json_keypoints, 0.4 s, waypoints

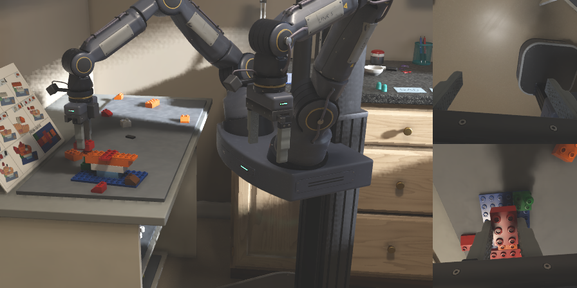R 576 -141 112, 0 0 -100, -61 -79 0, 30. L 301 391 241, 0 0 -100, 0 -100 0, 110. Base. Camera 834 1307 632, -39 -85 -34, -91 41 1
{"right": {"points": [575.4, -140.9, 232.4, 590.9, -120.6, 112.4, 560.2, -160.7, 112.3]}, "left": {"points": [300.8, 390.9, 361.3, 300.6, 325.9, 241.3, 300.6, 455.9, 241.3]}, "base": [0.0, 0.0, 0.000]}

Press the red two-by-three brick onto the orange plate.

{"right": {"points": [575.5, -142.1, 232.6, 581.5, -134.1, 112.6, 569.4, -150.0, 112.6]}, "left": {"points": [301.2, 390.8, 361.2, 300.9, 325.9, 241.1, 300.9, 455.9, 241.2]}}
